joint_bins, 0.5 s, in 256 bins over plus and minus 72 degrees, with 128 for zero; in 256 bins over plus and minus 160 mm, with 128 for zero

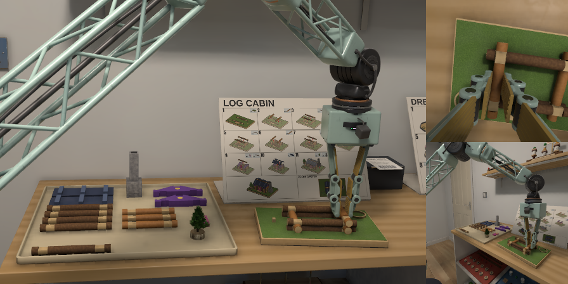R joints 60 49 74 -1 57 -50, 503 -814 883, -1 -1 -100, 15 99 -1, 17. Torso joints 18. Base. Camera -664 -278 1355, 95 -17 -25, -17 -98 3

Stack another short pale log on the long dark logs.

128 128 127 128 129 128 46 128 128 128 128
